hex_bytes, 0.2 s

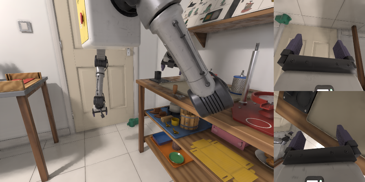R 206 90 737, 14 79 60, 88 19 -44, 93. L -329 511 1005, -14 88 45, -95 0 -30, 94. Base. Camera 953, 0 29 96, 100 0 0

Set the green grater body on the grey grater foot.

80080080080080080001880080080080080080000081F9AA726
